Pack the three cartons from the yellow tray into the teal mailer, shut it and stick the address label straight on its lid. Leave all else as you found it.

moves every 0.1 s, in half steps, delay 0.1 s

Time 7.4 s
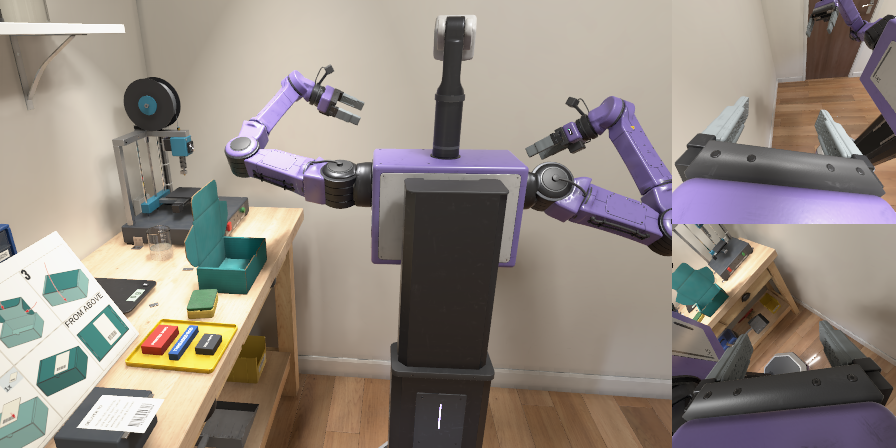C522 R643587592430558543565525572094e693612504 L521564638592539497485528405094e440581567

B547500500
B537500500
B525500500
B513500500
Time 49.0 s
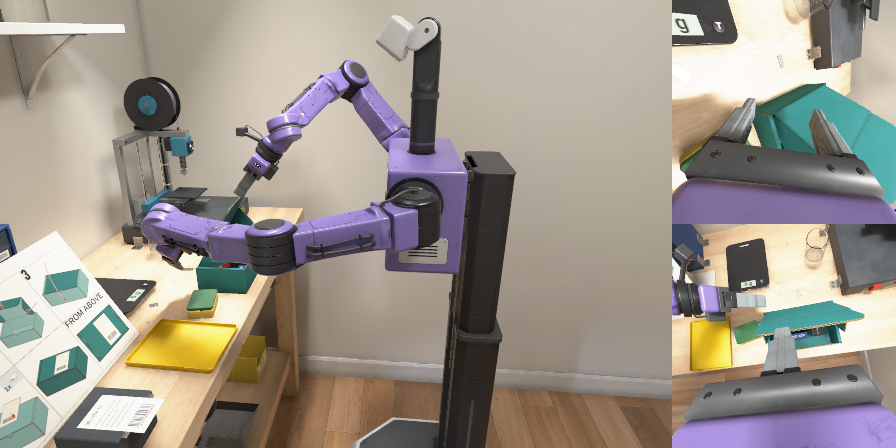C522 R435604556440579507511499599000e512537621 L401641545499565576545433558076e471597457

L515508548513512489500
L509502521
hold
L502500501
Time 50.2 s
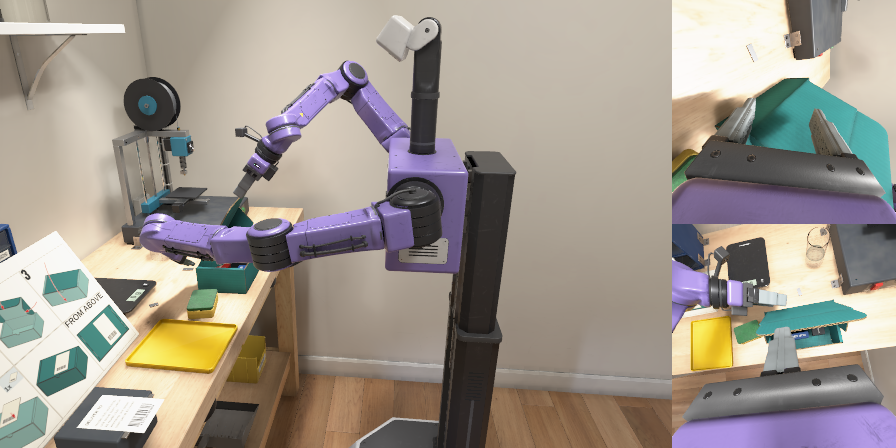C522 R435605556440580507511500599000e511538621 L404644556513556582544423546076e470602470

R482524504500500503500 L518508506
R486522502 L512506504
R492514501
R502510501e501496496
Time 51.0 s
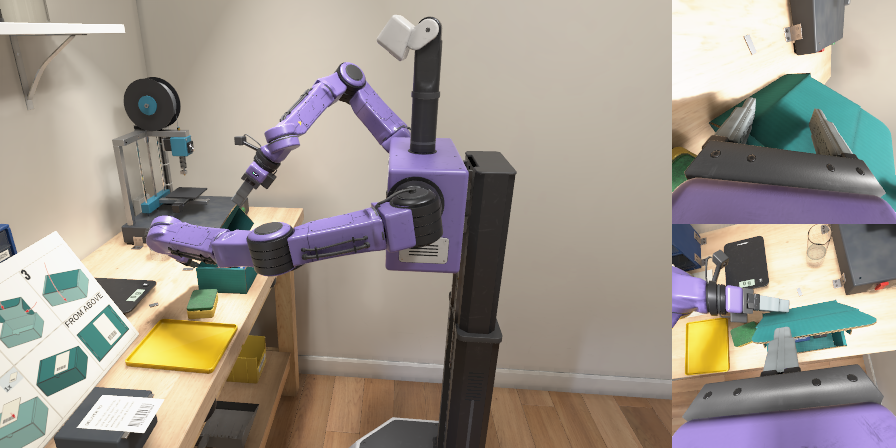C522 R434610557439579507511500599000e509539620 L408645557513556582543422546077e470603467

R530558497 L502502501
R520564497
R508570499 L503502500500502500500
R497574500 L506502499500504500500
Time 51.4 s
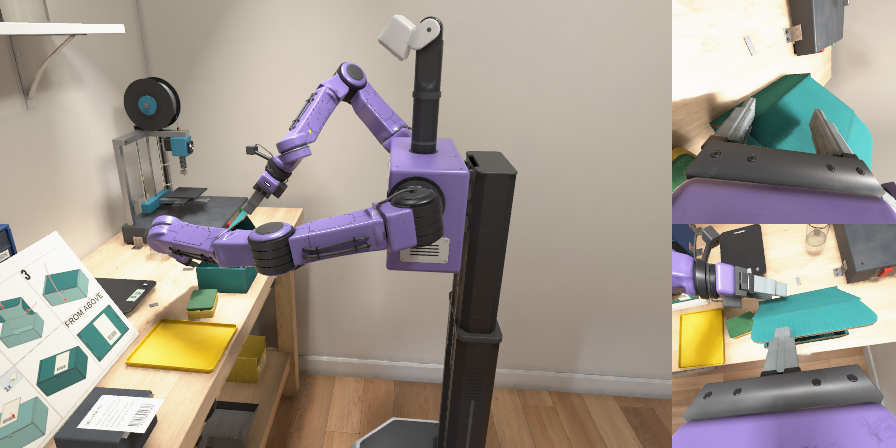C522 R441617556438578507511500599000e509539620 L408645557512556582544423546077e470603467

R490572500 L507502500500506503500
R487564501 L506502499502506504500
R484558501 L506502499501506506500
R483550503 L507502498501508508500
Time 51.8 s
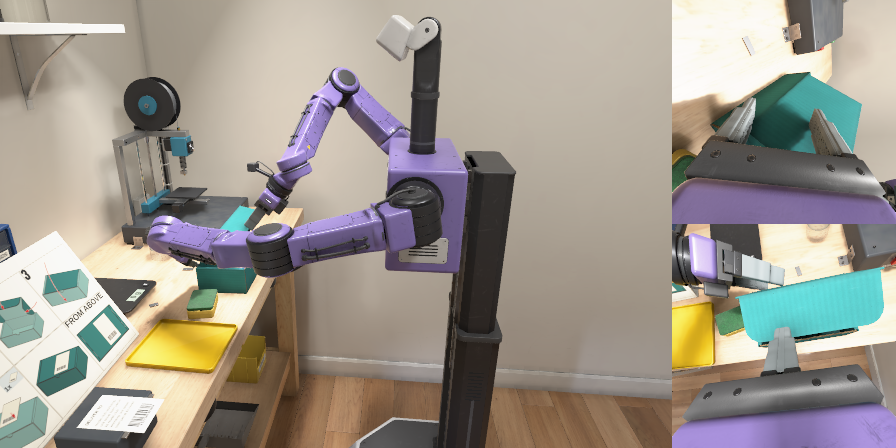C522 R441629556439579507511500599000e504543618 L408645557513556582547424545077e470603466

R487544501 L507502498500508510500
R494540501 L510504497502512514500
R502540501 L511504498503514520500
R504540501498500499500 L512506497503518522500
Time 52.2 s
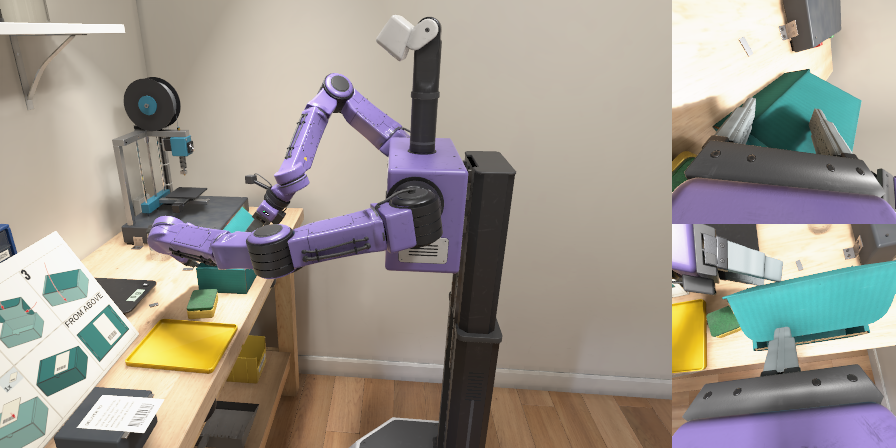C522 R439637556439579507511500599000e500546616 L409645557513556582553426542077e470603465

R507542500 L512506497504518525500
R504540501500500497500e488514486 L514508495503520527500
R504538501 L514508495504520528500
R504532501 L512508494504520528500
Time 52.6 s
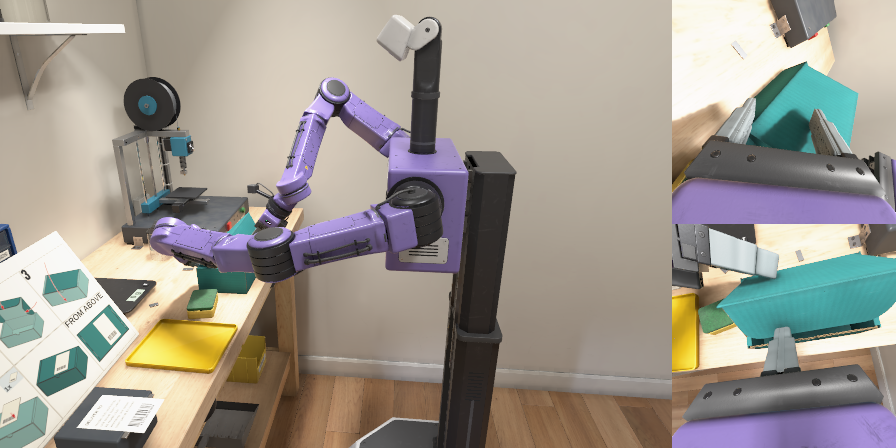C522 R440643556439579506511501599000e498549615 L411646556513556582567434534077e471604462

R506524499 L512510494504520528500
R506518499 L509510494502518524500
R504512501 L508510496501514518500
R502508501 L504506498499510512500
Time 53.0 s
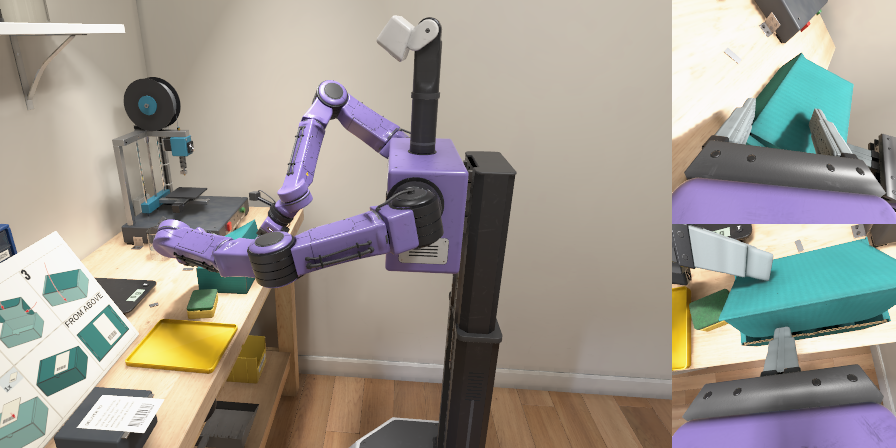C522 R441648556440580506511500599000e496551613 L412646555513555582580445524077e472605460

L503506500
hold
hold
hold
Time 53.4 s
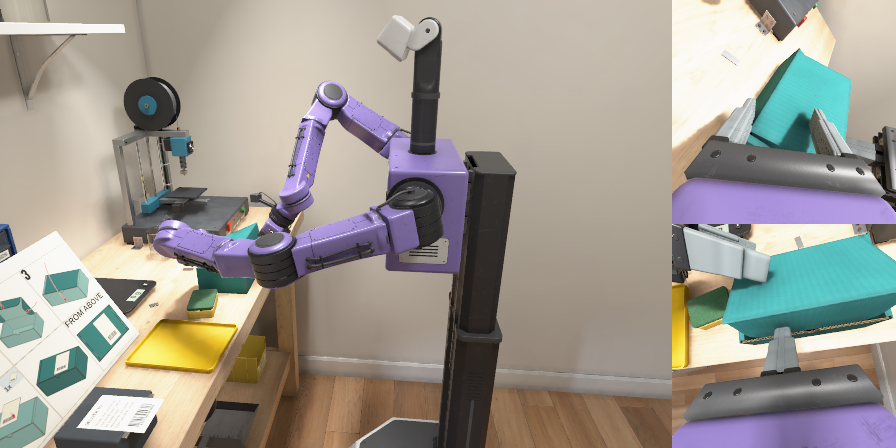C522 R442649556440580506511500599000e496551613 L413647555514556582584449521077e472606460

R503498502 L500504500500502503500
R514494505 L501506498500504507500
R529486508 L502508497502510514500
R543482509 L505510496502514521500
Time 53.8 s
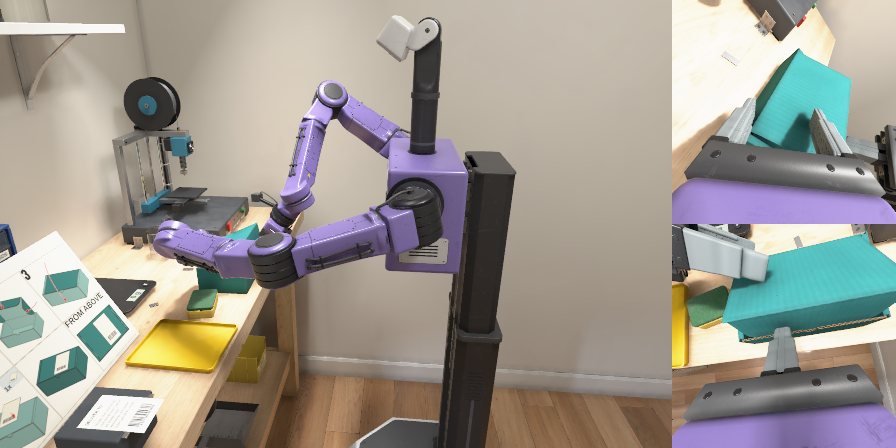C522 R443649557440580506511500599000e497551614 L413647555514556582585451519077e472606460

R540484510 L504510495503518527500
R528490506 L504512495503520530500
L505514494503520530500
L505516494503520530500
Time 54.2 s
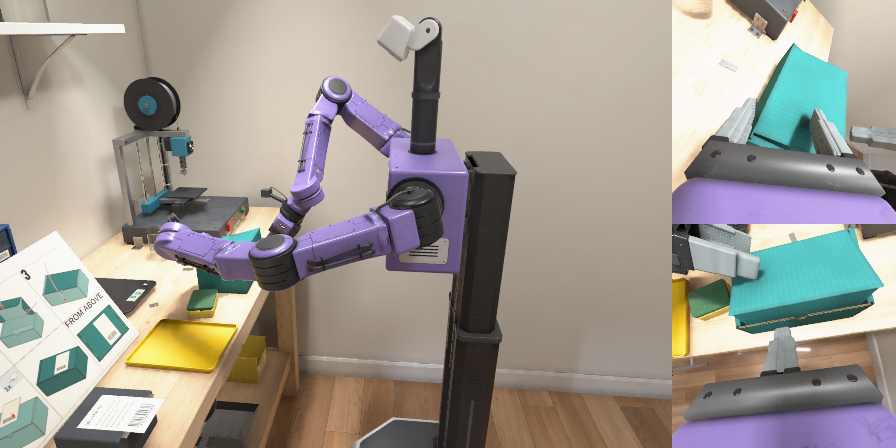C522 R449646558440579506511500599000e499548616 L413648554514556582593463509077e472607459

L506516492503518530500
L505512494503518527500
L504510495502514521500
L502506497502510514500
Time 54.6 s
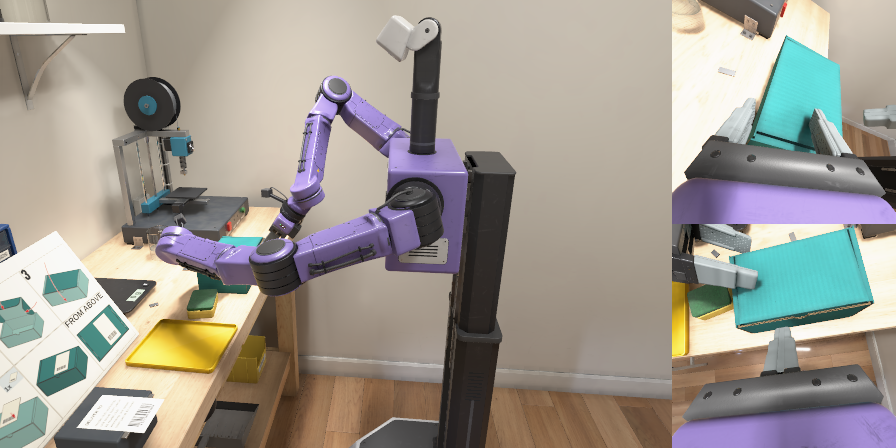C522 R449646558440580506511500599000e499548616 L414650553514556582598478499077e473608457

L501508498501506508500
hold
hold
hold
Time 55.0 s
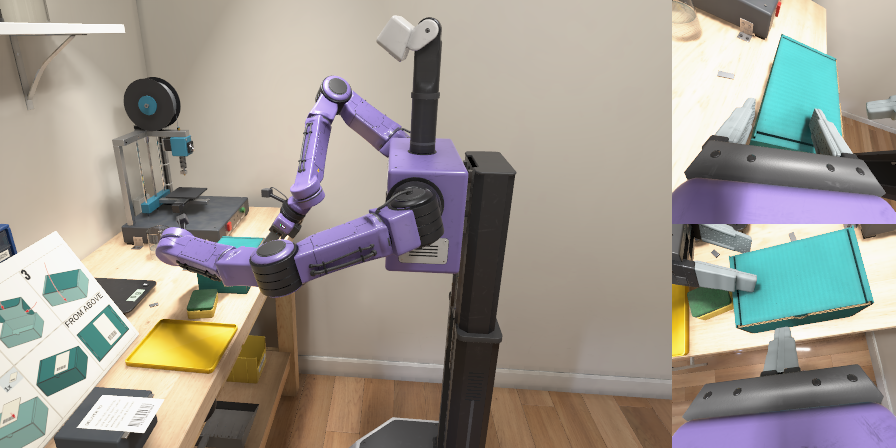C522 R449646558440580507511500599000e499548616 L415650552514556582598483495077e473608457

R500496503 L498494499
R501492508 L498478496
R503484517 L495446489
R504476528498496503500 L495416484
R500466540494488508500 L494406478498496503500
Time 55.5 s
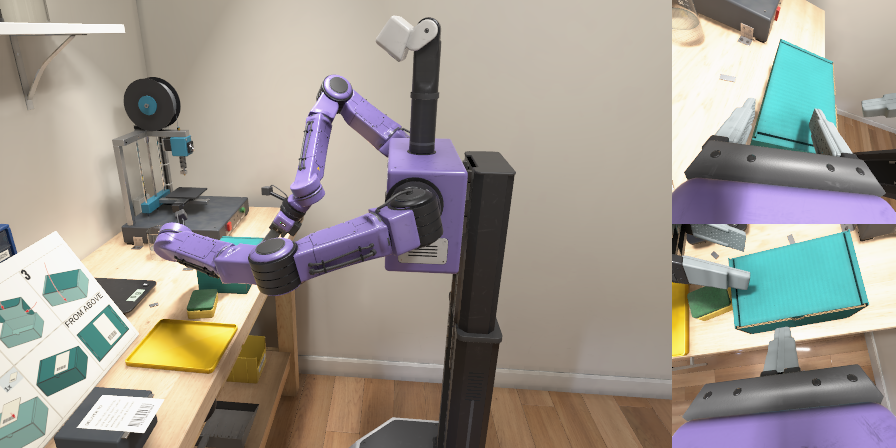C522 R449644559440580506511500599000e500547617 L414645551514556582598483495076e473607456

R496460549489478515500 L496416472495492504500
R489458556486468519500 L497444456487482511500
R483456560485460524500 L501468434481470519460
R481458556487456525500 L504486399476458529500
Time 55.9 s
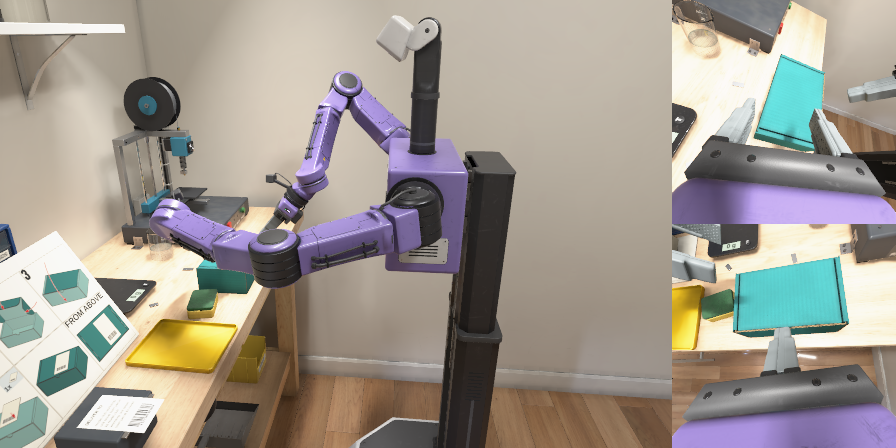C522 R448638568433574493497507600000e508546631 L413632545506560580599487502074e474600450

R482462549489454525500 L512490368473450537500
R483468540492454524500e577544591 L517494341472448542500
R481472536496454522500 L524496329473448544500
R480476535499454519500 L526498318474452546500
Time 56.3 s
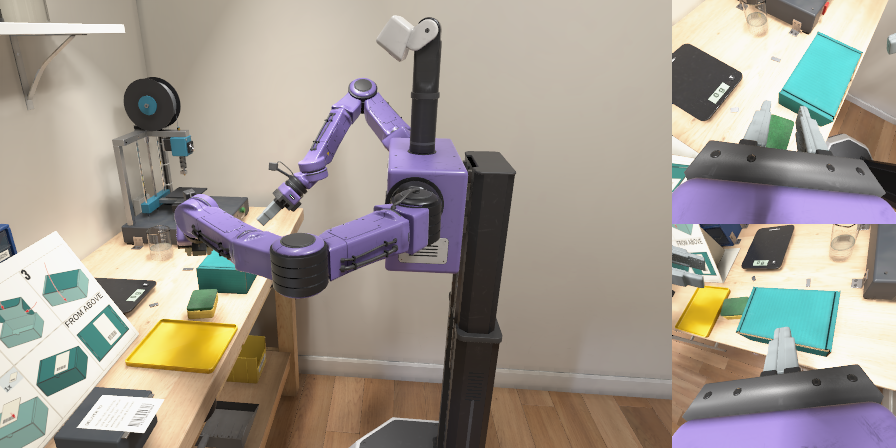C522 R445631576428563469469510594000e523552651 L415631523470569566594511531036e486592428

R480478535503456517500 L527500311475456548500
R481480533505456514500 L529502305476462549500
R484482533509456511500 L532504300476468549500
R484484533511458508500 L534506297475474548500
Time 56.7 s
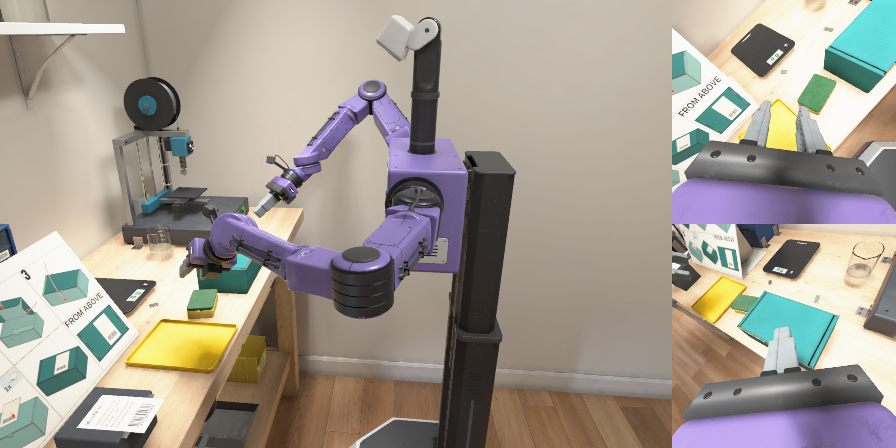C522 R441628582433557452444505583000e532554657 L419631491436563545576542550036e511590410

R482486534514458505500 L534508297473480547500
R481492533516460499500 L534512302473486547500e663502490
R481498533519460494500 L533514309473490544500e642496505
R480504530521462491500 L532516318472496542500
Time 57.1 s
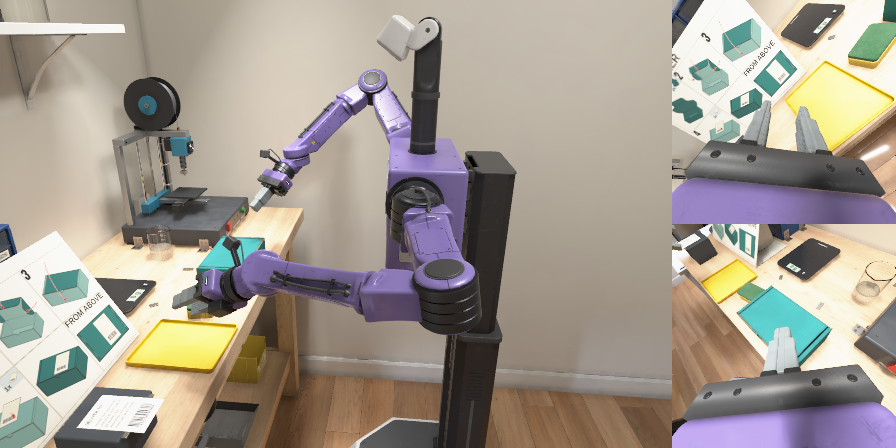C522 R438626588445559441426497567000e532546651 L425632457416546528554568549036e541593403

R480510527524464488500 L532516328470502538500
R478516526526466484500 L531516339471508533500
R477522525527468480500 L527516354469512529500
R477526521525472479500 L523518371468516524500
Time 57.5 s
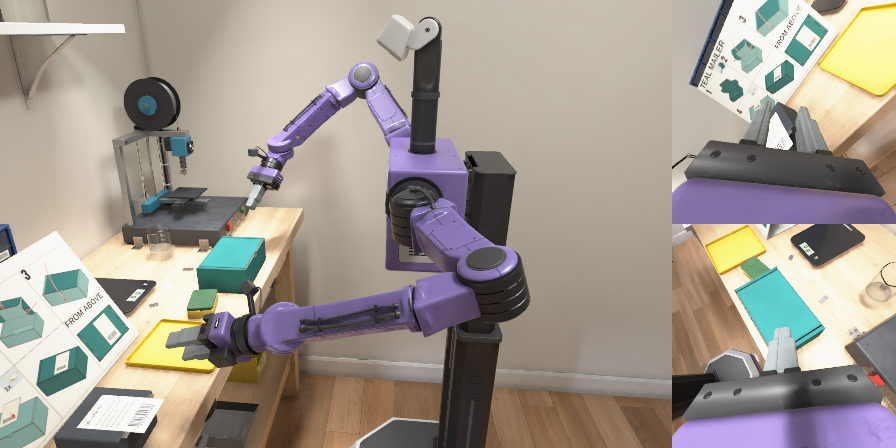C522 R435627593463571441413495549000e524540640 L430635427408531523538586535036e558589405

R481526516521478481500 L517520389467520518500
R486520509515486486500 L512522412467524511500
R492512507509492491500 L510522433469524505500
L506520458473522500500
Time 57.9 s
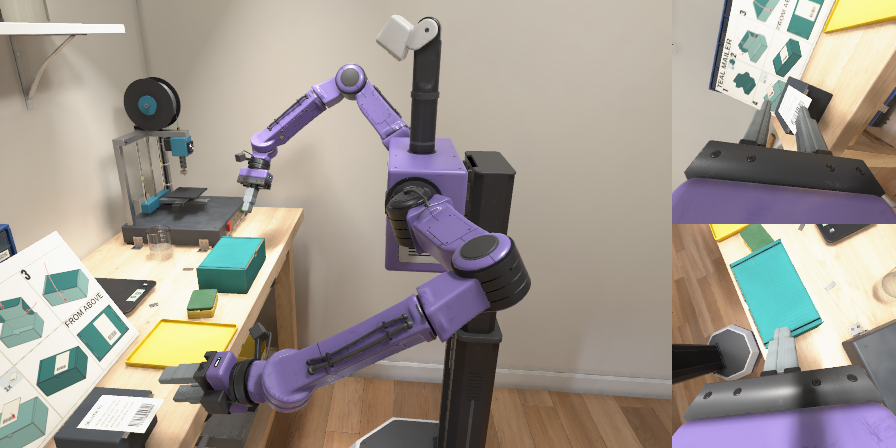C522 R432631595478581446407500537000e514540630 L433638409408526529531594514036e557584405

L502518477476518495500
L499512492484514495500
L497508498491508496500
hold
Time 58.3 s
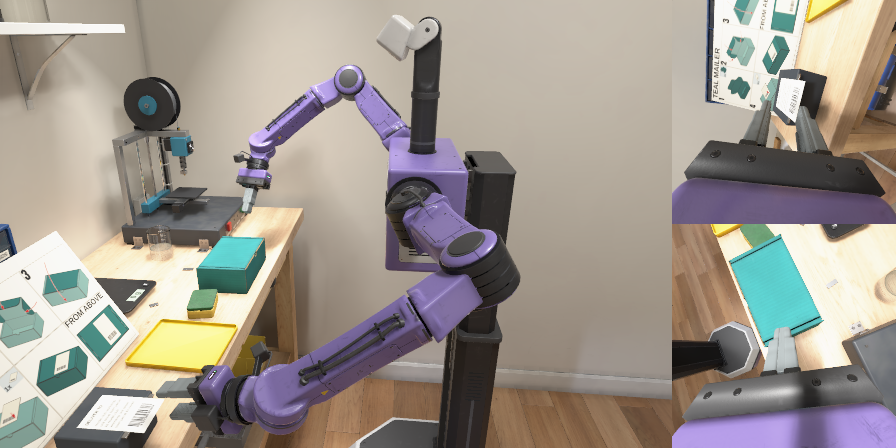C522 R432632596480582446407500536000e513540629 L433641404412532535533594498036e553582405

L500500500498500499500
hold
R500500500
hold
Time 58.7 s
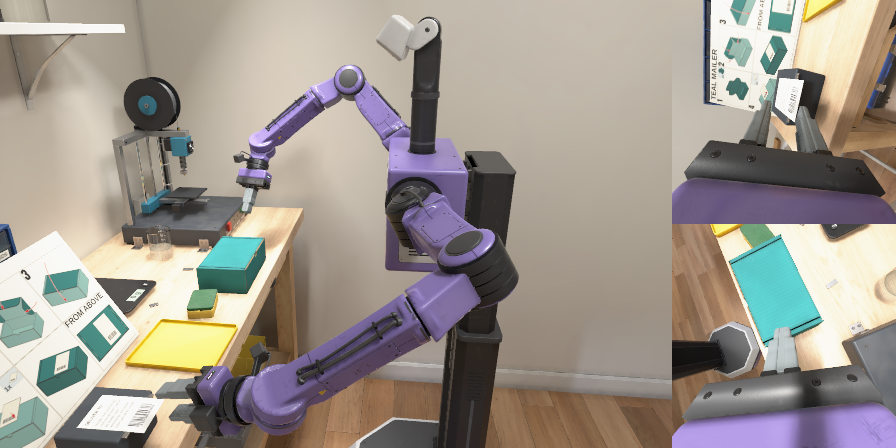C522 R432632596479582446407500536000e513540629 L433641404412533535534594497036e552582405

L500502500
L500506500
L500512503
L499524504
L496534509
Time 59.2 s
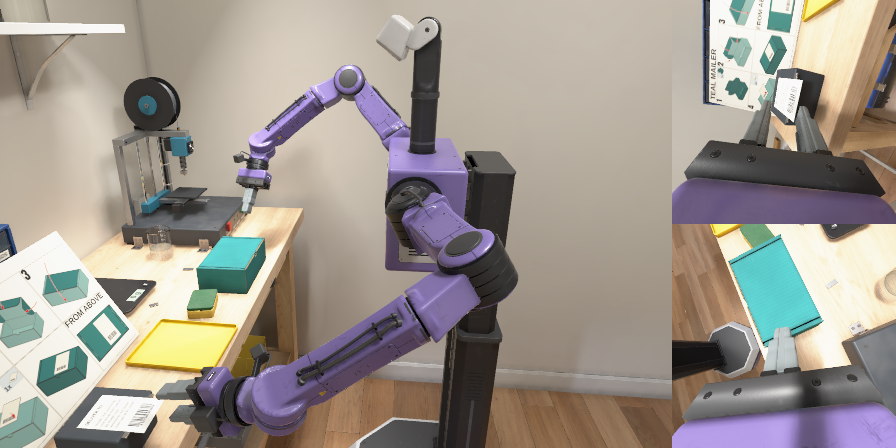C522 R432632596479582446407500536000e513540629 L433642404412533535534594497036e552582405

L485536511
L472532512
L456520513
L448510514
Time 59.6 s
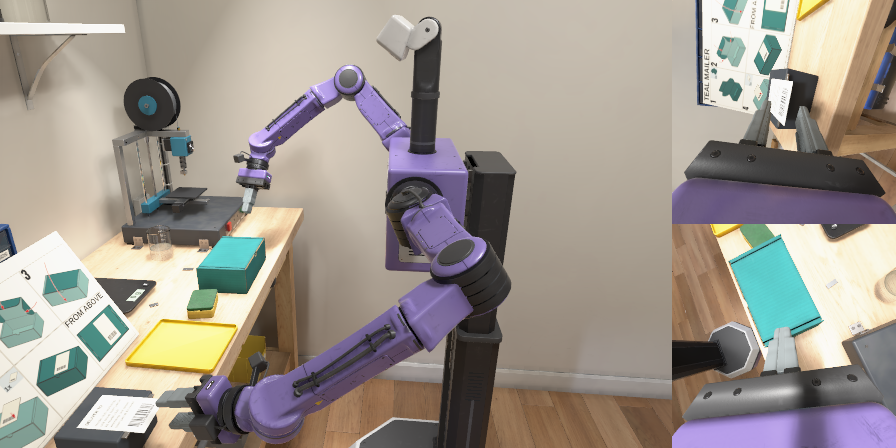C522 R432632596479582446407500536000e513540629 L431648406412533535534594497036e549586404

L453504513
L466500510500500500464
L485496504
hold
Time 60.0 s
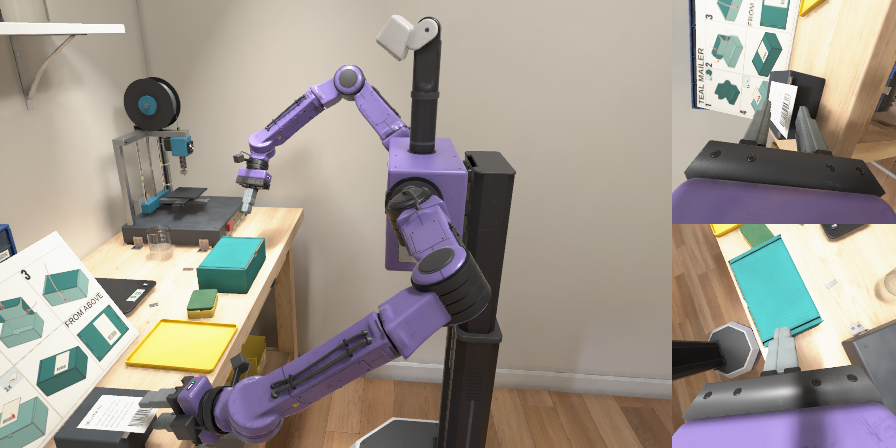C522 R431632596479582446407500536000e513540629 L423649408412533535534594497035e542588403

hold
L503498500
hold
hold
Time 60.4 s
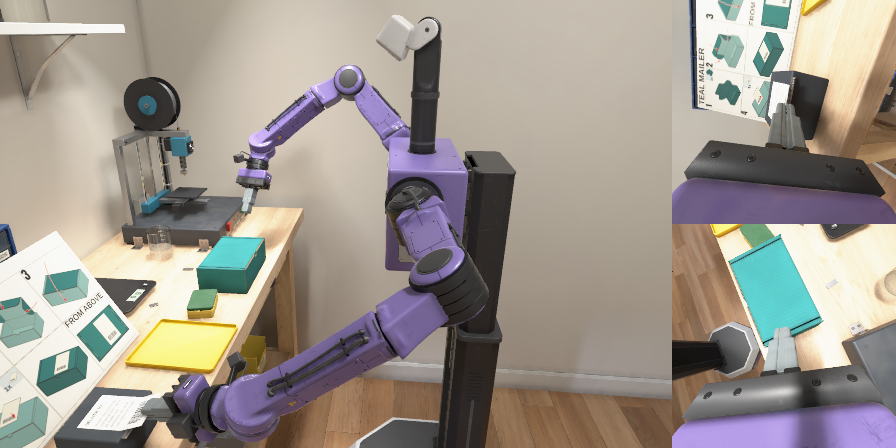C522 R432632596479582446407500536000e513540629 L422649408412533535534594497000e542588403

hold
hold
L502492501
L502484501
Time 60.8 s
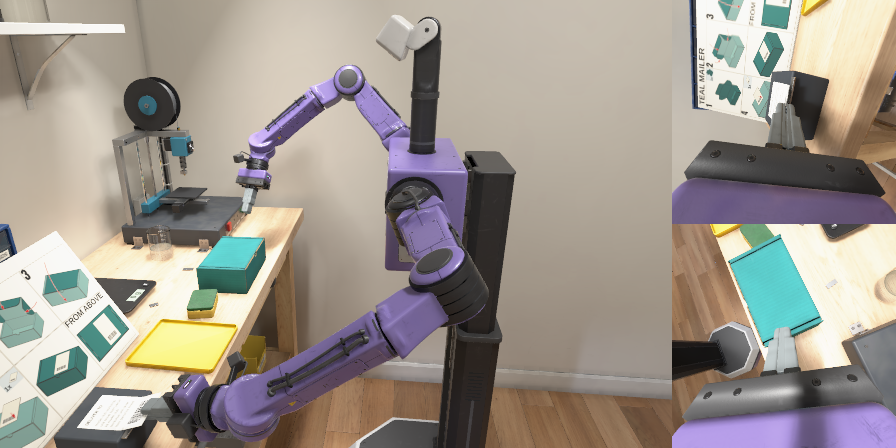C522 R431632596479582446407500536000e513540629 L422649408412533535534594497000e542588403

L502462501
L502440501
L502422501e522466504
L499420512
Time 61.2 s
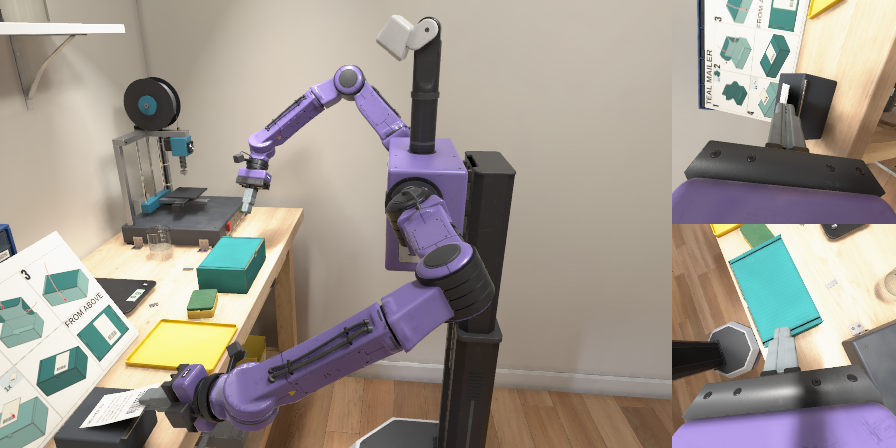C522 R432632596479582446407500536000e513540629 L423642408412533535534594497000e544587403

L492436539
L486458574
L480480612
L478492638
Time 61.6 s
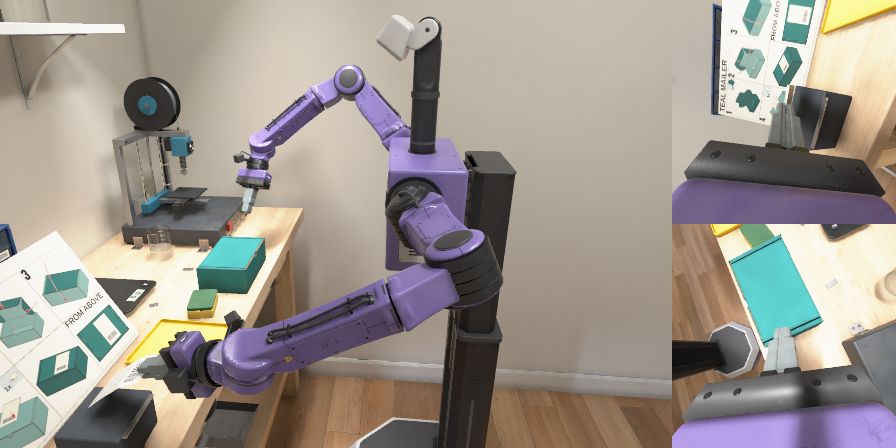C522 R432632596479582446407500536000e513540629 L421632416412533535534594497000e547582404

L478496655499502502500
L481498662
L485500663
L488500662
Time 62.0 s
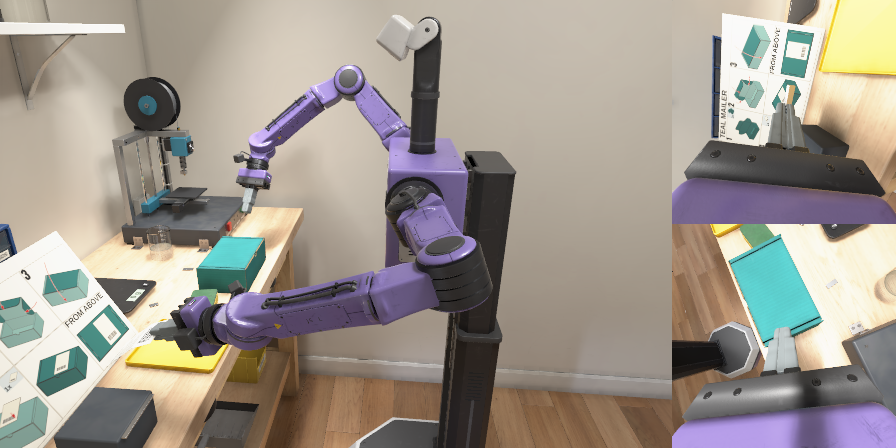C522 R432632596479582446407500536000e513540629 L418631442412533535534594496000e543584404

L492500663
L496500661
L501500662
L503500661
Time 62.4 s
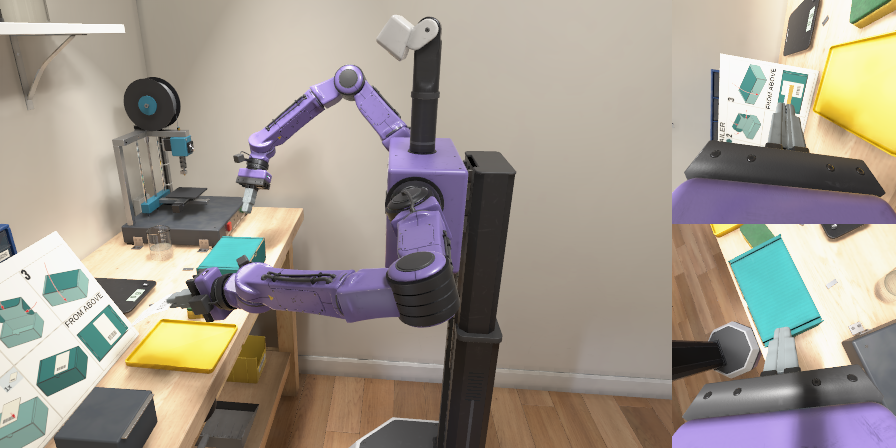C522 R432632596479582446407500536000e513540629 L416631470412533535534594496000e533590404

L507500659
L510500659
L515500659e384550554
L517500659e382556570
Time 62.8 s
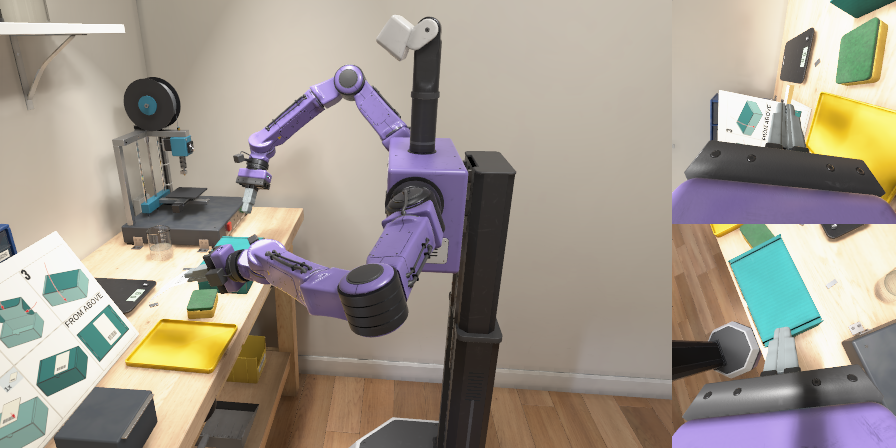C522 R432632596479582446407500536000e513540629 L418631497412533535534594496000e515597408

L523502658
L526502658
L530500656
L534500656e399532624
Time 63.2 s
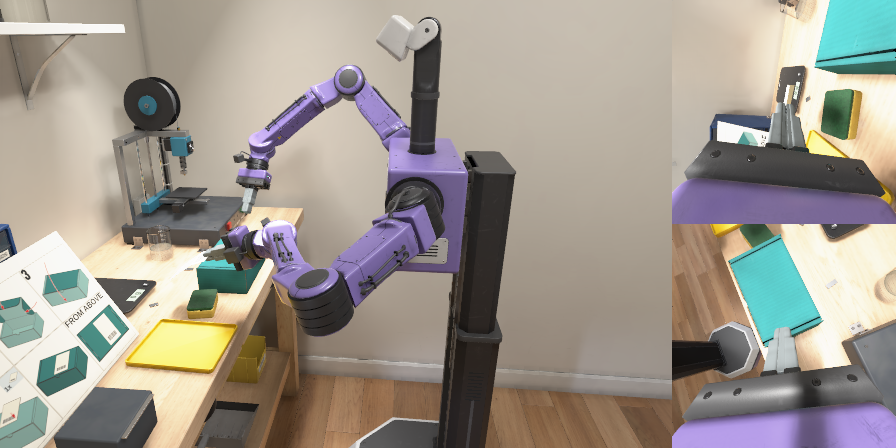C522 R432632596479582446407500536000e513540629 L421632524412533535534594496000e495606422

L537500656e411530635
L540500656e423526642
L541500647e439518641
L542500630e454508630
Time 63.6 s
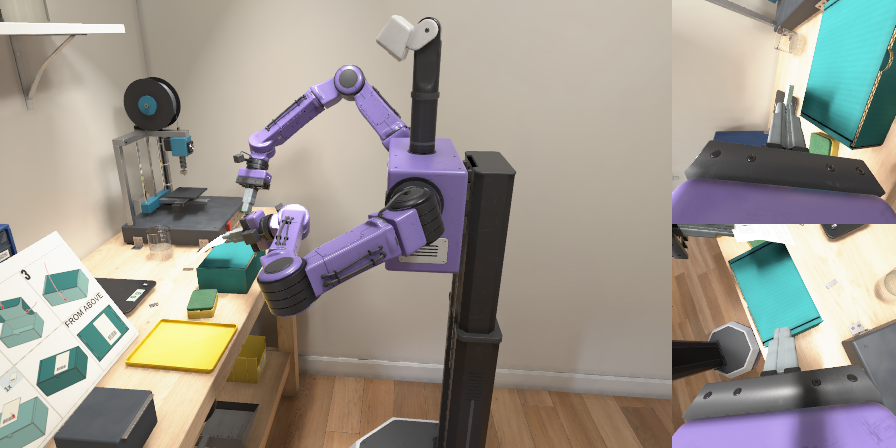C522 R432632596479582446407500536000e513540629 L427632551412533535534594496000e479611444

L532498595e472504596
L522498558
L511500525
L504500508
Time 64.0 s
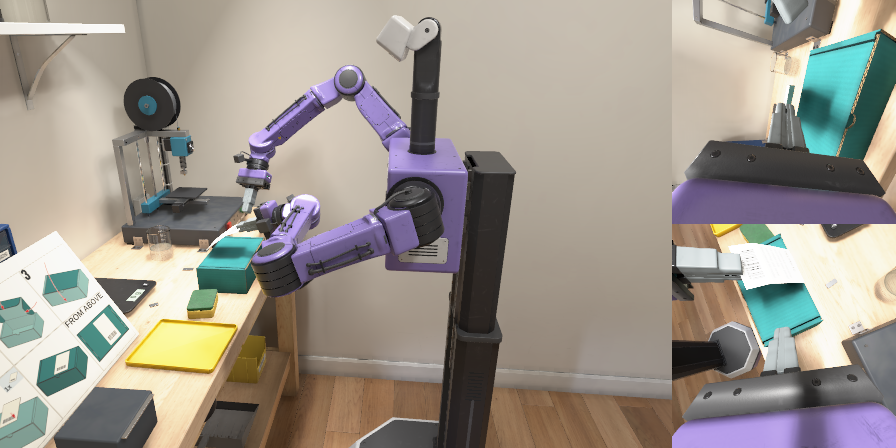C522 R432632596479582446407500536000e513540629 L433632566412533535534594496000e473612463

hold
hold
hold
R494502491 L502504501
